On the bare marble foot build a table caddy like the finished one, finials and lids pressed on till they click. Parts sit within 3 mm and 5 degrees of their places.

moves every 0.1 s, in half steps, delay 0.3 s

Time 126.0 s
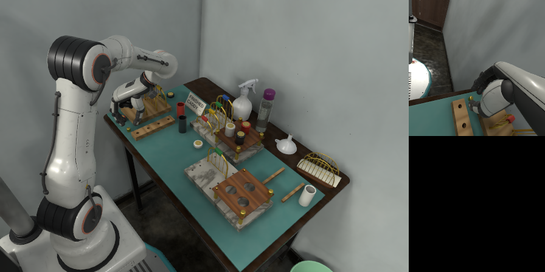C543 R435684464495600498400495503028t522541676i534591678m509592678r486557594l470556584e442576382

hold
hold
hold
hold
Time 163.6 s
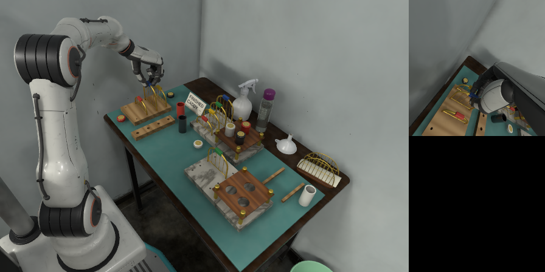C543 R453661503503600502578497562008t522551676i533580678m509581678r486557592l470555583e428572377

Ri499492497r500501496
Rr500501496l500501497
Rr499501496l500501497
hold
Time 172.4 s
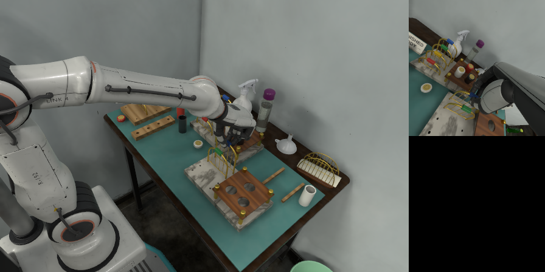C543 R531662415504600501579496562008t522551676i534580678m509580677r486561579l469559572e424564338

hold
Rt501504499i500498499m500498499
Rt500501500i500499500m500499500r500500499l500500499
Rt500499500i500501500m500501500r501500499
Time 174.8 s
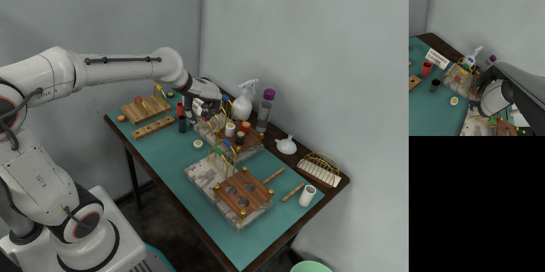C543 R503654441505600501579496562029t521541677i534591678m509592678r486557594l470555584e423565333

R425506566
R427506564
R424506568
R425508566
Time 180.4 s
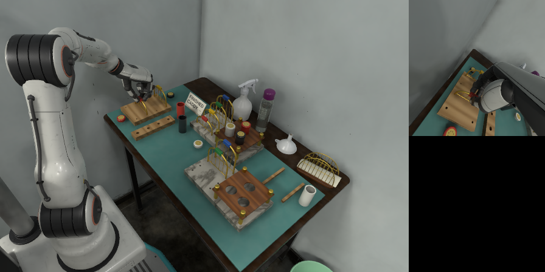C543 R443676495504600502578496562007t521553677i534581678m508581677r486558584l470558575e425571375

Rr499502498l500501499
hold
hold
R501486498
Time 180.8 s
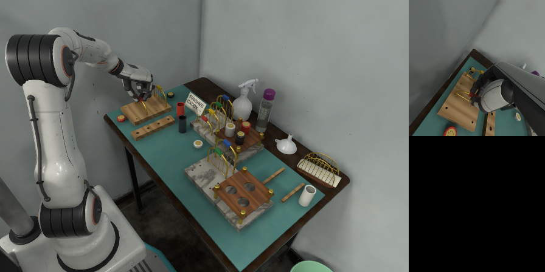C543 R443676495504600502578496562007t521553677i534581678m508581677r486559580l469559573e425571375

R501474498
R501464496500502500500
R505464491500506500500
R514470478500518500500
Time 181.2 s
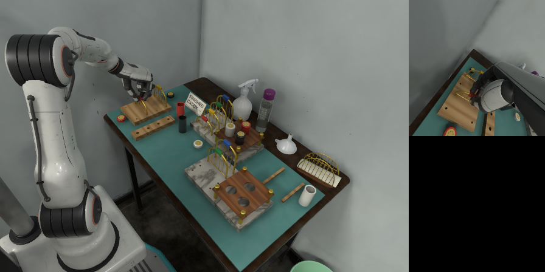C543 R443674495504600502578496562007t521553677i534581678m508581677r486560580l469560572e426571374

R527480463500534500500
R539484444500552500500
R547486430500564500500
R551490425498570499500
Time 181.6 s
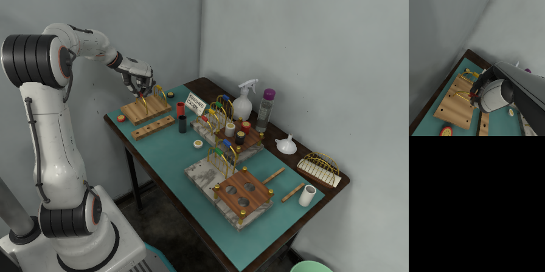C543 R446668491504600502586496550007t521553677i534581678m508581677r486560580l469560572e426570371

R553492422498572499500
R555494424497574498500
R555494424496572499500
R552498424496572499500
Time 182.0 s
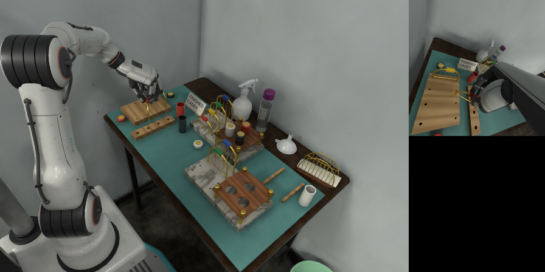C543 R456665475504600502600496503007t521553677i534581678m508581677r486560580l469560572e427569371

R556496422498574499500
R555496424498572499500
R557498420496572499500
R556500422496572499500
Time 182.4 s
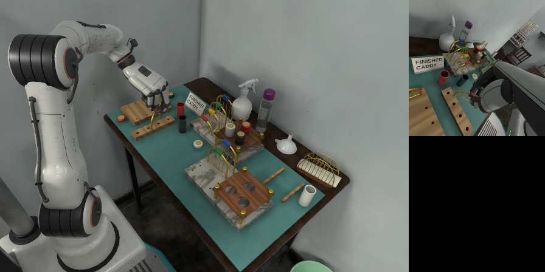C543 R467665459504600500587497451007t521553677i534581678m508581677r486560580l469560572e430570373

R554500421497572500500
R553498422497572500500
R554498421497574500500
R557500420498574499500
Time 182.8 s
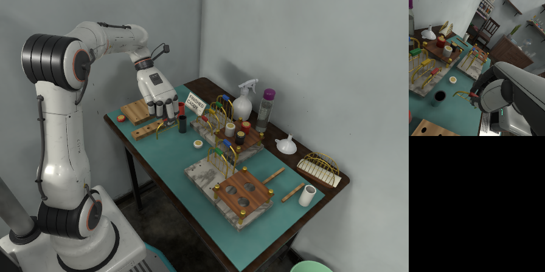C543 R479664443503600498550497414007t521553677i534581678m508581677r486560580l469560572e436571374

R557502420498574499500
R556502419497572500500
R554502421497572500500
R552502424499570502500
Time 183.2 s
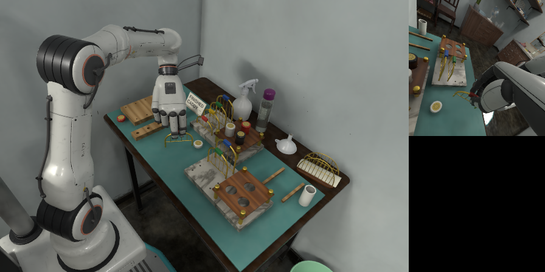C543 R491664426501600497498497400007t521553677i534581678m508581677r486560580l469560572e443571372

R551504425500566500500
R546504432498560499500
R540506440498552499500
R530510455500540500500
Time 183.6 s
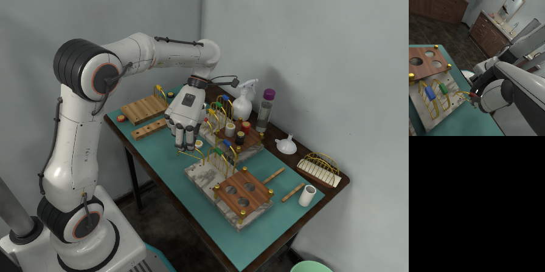C543 R502665410499600497448497415007t521553677i534581678m508581677r486560580l469560572e452572368

R522514466500530500500
R512518481498516499500
R503520492
hold
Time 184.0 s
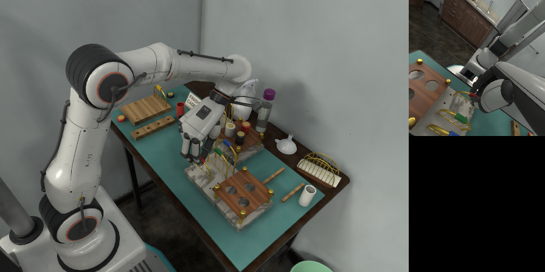C543 R509668400498600498423497436007t521553677i534581678m508581677r486560580l469560572e457572365

R498502499
hold
R498498499
hold
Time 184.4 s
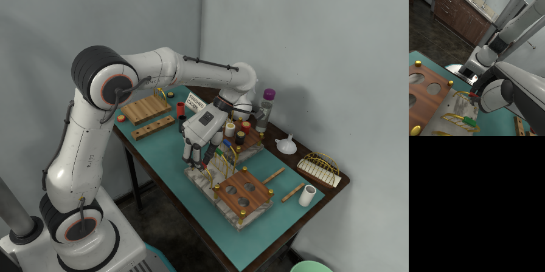C543 R510670399498600497422496438007t521553677i534581678m508581677r486560580l469560572e458573365

hold
R498498499
hold
hold
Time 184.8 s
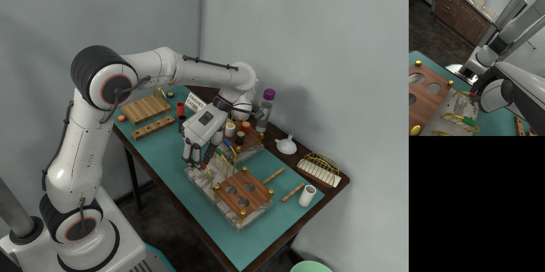C543 R510670399498600497422497438007t521553677i534581678m508581677r486560580l469560572e458573365

R498498499t501517494i498490496m500493497r500501499
hold
hold
R497502500499502502500
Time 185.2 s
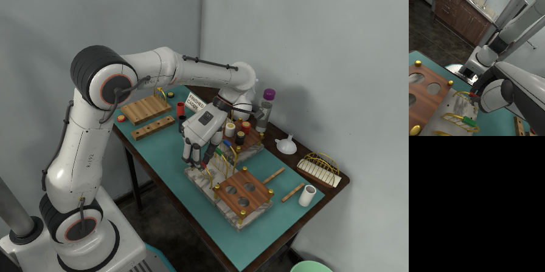C543 R509670399498600497422497438007t521553677i534580678m508582677r486560579l469560572e458573365

R497504500
R497504500499502502500
R497502500499502502500
hold
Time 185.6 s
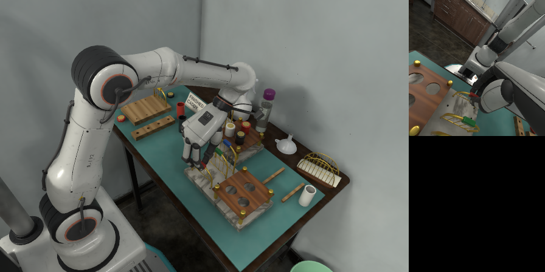C543 R509671399497600496421496439007t521553676i534580678m509582677r486561579l469560572e459573366

R498502499
R498506499
R498508499
hold
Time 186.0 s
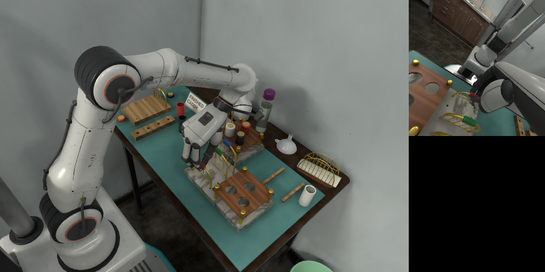C543 R509672400497600496421495439007t521553676i534580678m509582677r486561579l469560572e460574366

hold
R498500499
R498494499t503517495
R498492499
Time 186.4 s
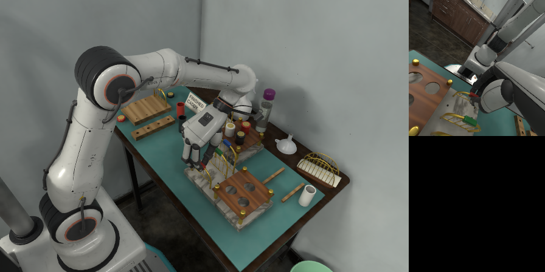C543 R509672400497600496421495439006t521553676i534580678m509581677r486561579l469560572e460574366

R500490497
hold
hold
hold
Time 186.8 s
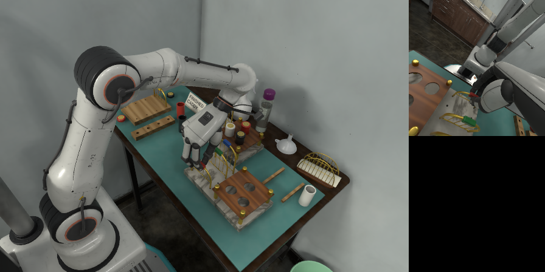C543 R509671400496600496421495439007t521553677i534580678m509582677r486561579l469560572e459574366

R498498499
hold
hold
hold
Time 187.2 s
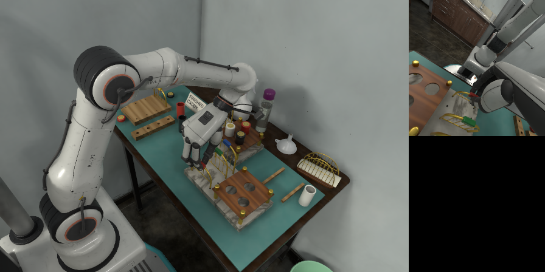C543 R509671400497600496421495439007t521553677i534580678m509582677r486561579l469560572e459574366

R500500497503504500500
R500504497506508499500
R500504497504506498500
R500502497
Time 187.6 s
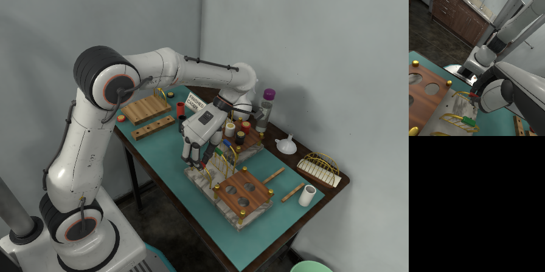C543 R509671400497600496420495440007t521553677i534580678m509582677r486561579l469560572e459573366

R498504499
R498506499
R498504499
R500500497
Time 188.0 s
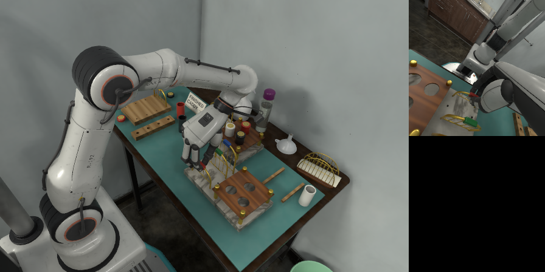C543 R509672400497600498419497442007t521553677i534580678m509582677r486561579l469560572e459573365

hold
hold
R498508499t503516495i498492497m500494497
R498516499t503513496i498493498m500495498
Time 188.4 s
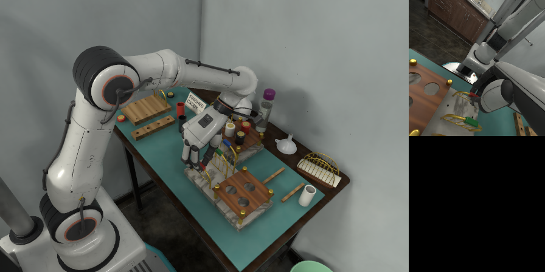C543 R509673400497600498419497442007t521553677i534580678m509582677r486561579l469560572e459573365

R498516499t503511497i498494498m500496499
R498512499t502509497i499494498m500497499
Rt502508498i499495498
Rt502507498
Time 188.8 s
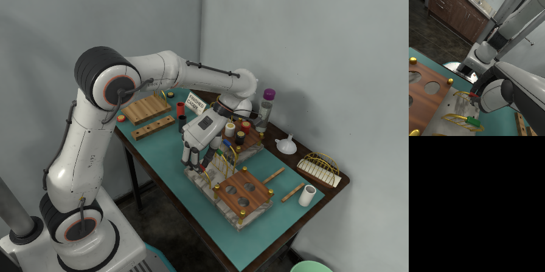C543 R509676400497600498419497442007t521552677i533580678m509582678r486561579l469560572e460574366

Ri499496499m499498499r500500501
Rt502507498l501499501
Rt501505499i500497499m500498499
Rt500502500i500499500m500499500r500500499l500501500
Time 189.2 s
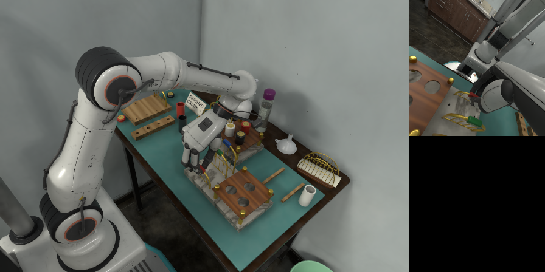C543 R509676400497600498419497442008t521552677i533580678m509582678r486561579l469560572e460574366

R500498497t500499500i500500499m501500500l500501499
Rt500499500i500501500m500501500
R497498498t500498500i500502500m500502500
R497498498t500498500i500503500m500503500
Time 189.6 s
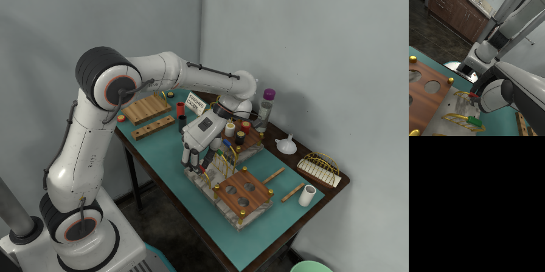C543 R509676400497600498419497442010t521551677i534581678m509582678r486560580l469560572e460574366

Rt500496500i500504500m500504500
Rm500502500r500498505l500500503
Ri500502500l501497507
R498496499r500498510l502495506
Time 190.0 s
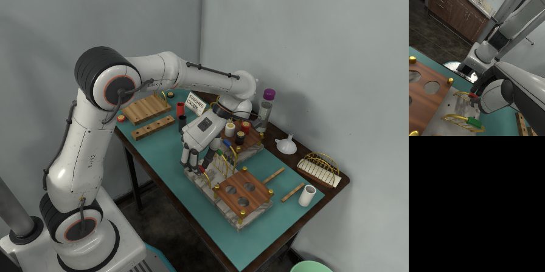C543 R508676399497600498419497442016t521548677i534584678m509586678r486560579l469560572e460574365

R499484502500498500500l501497506
R497470508500494500500t500499499i500502500m500502500r500499506l500500504
R489462524500478500500t500495499i500505500m500505500l500501504
R478462544500462500500i500505500r500500503l500500503
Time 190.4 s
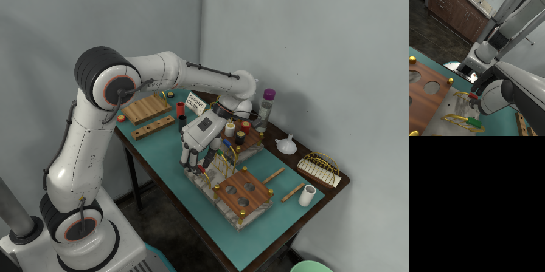C543 R508675400497600498419497442019t521546677i534586678m509587678r486557589l470555580e459573365

R471466563500448500500
R467472578500436500500l501499501
R465476584500430497500
R461480589501428498500
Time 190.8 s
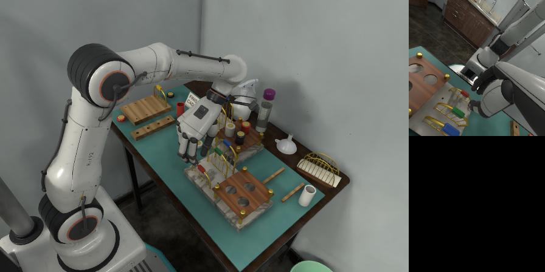C543 R505667408498600498437497423029t521541676i534591678m509591678r486557593l469556584e455573368

R461482586500430500500
R463484586500428500500
R463486583501428498500
R463486583503430500500
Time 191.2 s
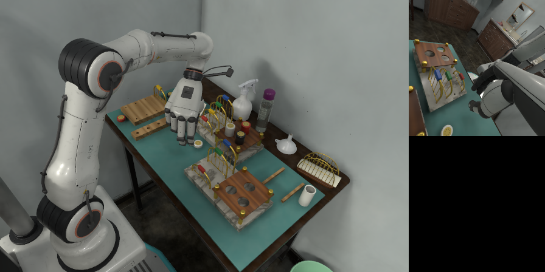C543 R497663427499600497485497401029t521541676i534592678m509592678r486557594l470555585e448574376

R463488586503430500500
R463490586503428500500
R463490583503428500500
R463490586503428500500
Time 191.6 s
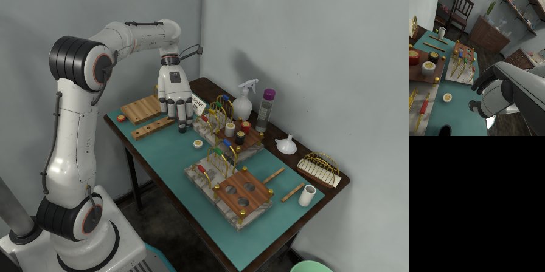C543 R489660446501600496538496408029t521541676i534592678m509592678r486557594l470555585e441575382

R465492584506430499500
R465494584504428501500
R464494581504428501500
R465496584504428501500
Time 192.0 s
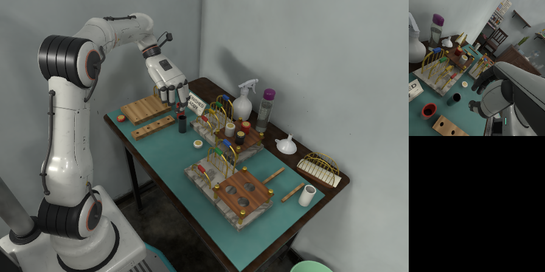C543 R481658466503600497581496441029t521541676i534592678m509592678r486557594l470555585e435575383

R463498586504428501500
R465498584504430501500
R465500584506428502500
R468502579506432502500
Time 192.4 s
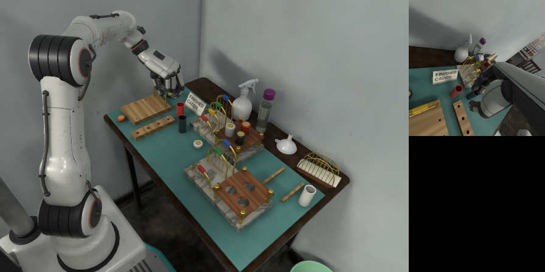C543 R473658484504600498599496490029t521541676i534592678m509592678r486557594l470555585e431575383

R470506573506436502500
R474508566506444502500
R482516549506458502500
R487522536506470502500
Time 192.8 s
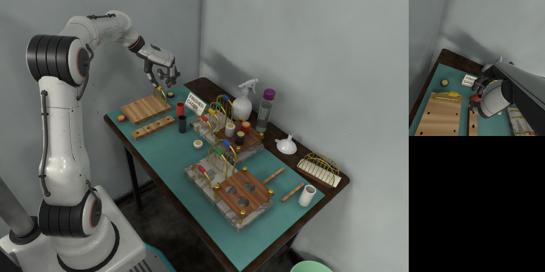C543 R466659502504600499591496541029t521541676i534592678m509592678r486557594l470555585e430575383

R495524516506486502500
R502520501506496502500
R505512497
hold
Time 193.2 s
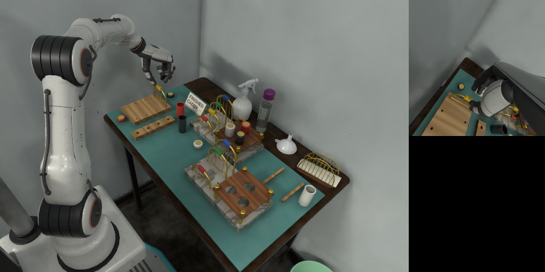C543 R462663511504600501578496562029t521541676i534592678m509592678r486557594l470555585e431576385

hold
R500498497
hold
hold
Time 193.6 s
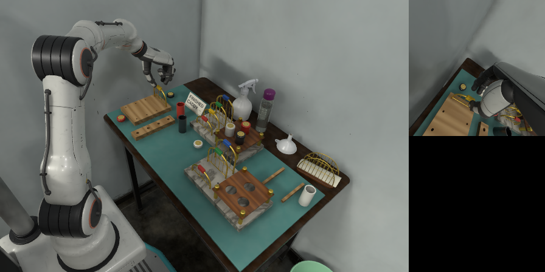C543 R462665511503600503578496562029t521541676i534592678m509592678r486557594l470555585e431576385

hold
hold
hold
hold
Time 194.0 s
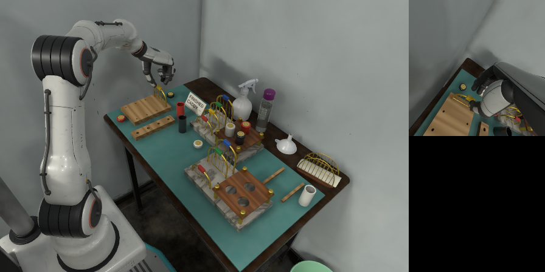C543 R462665511503600503578496562029t521541676i534592678m509592678r486557594l470555585e431576385

R501496496
hold
hold
hold
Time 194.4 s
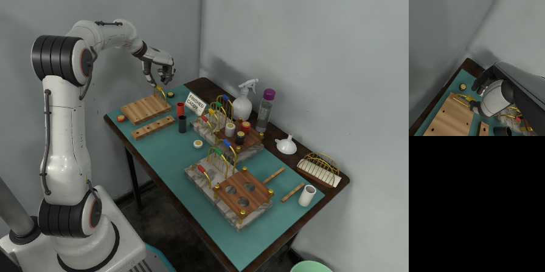C543 R462665511503600503578496562029t521541676i534592678m509592678r486557594l470555585e431576385

R501498498
hold
hold
R500498497
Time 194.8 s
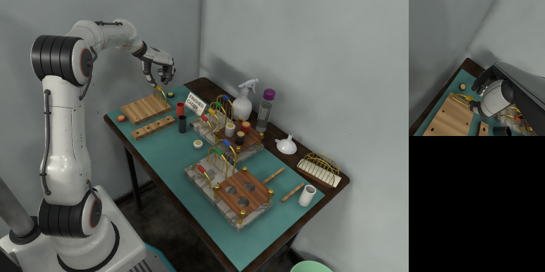C543 R463665511503600503578496562029t521541676i534592678m509592678r486557594l470555585e431576385

hold
hold
R498506496498500499500
R497514495
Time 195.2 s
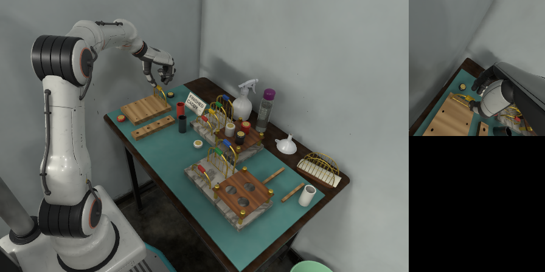C543 R463665511503600503579496562029t521541676i534592678m509592678r486557594l470555585e431576385

R498524496
R500526497
R500520497
hold
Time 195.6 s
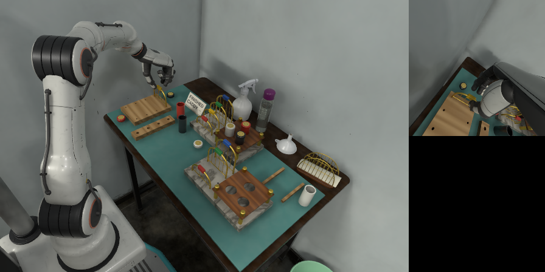C543 R462668511504600502579496562029t521541676i534592678m509592678r486557594l470555585e431576386

hold
Rt500502500i500498500m500497500
Rt500504500i500495500m500495500
Rm500495500
